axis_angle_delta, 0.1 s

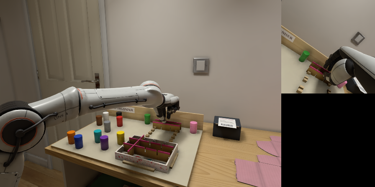R 784 -221 87, 42 -2 -91, 91 -3 42, 13, tips 21 49 176, 34 83 178, 9 84 178, -14 58 94, -30 55 85. Base. Camera -26 -471 410, 88 42 -22, 43 -90 -2

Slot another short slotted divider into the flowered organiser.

position: 0.7 -0.1 -0.2; rotation: 0.05 -0.47 0.88 2.7; gripper: 1.3; thumb: 0.0 0.0 0.0; index: 0.0 0.0 0.0; middle: -0.1 0.0 0.0; ring: 0.0 0.0 0.0; little: 0.1 0.0 0.0
base: 0.0 0.0 0.0
